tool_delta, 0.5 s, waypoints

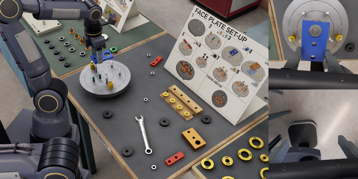R -142 736 330, 0 100 0, -36 0 -93, 110. L -167 870 1076, 1 100 0, 48 0 -87, 51. Base. Camera 1046, -1 70 71, 100 1 0

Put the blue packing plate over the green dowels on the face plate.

R500500500500500500500 L478511548500499488490 B500500500
